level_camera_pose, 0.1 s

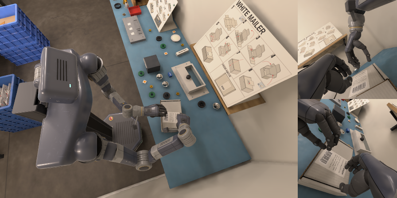R 172 901 199, 2 100 1, 13 -1 99, 41, tips 15 20 124, 21 76 126, 4 77 126, -12 75 121, -28 76 109. L 77 892 248, 73 69 0, -68 73 -2, 5, tips 16 -40 121, 21 -58 124, 4 -61 124, -13 -62 121, -28 -63 109. Base. Camera 1824, -2 93 38, 100 2 0
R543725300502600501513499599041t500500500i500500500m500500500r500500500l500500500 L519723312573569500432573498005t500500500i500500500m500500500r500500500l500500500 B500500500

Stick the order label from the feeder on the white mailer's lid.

R541723291505600506525493597049t500494500i500503500m500503499r500505500l500505500 L523724311562579499421562498000t500499500i500501500m500502500
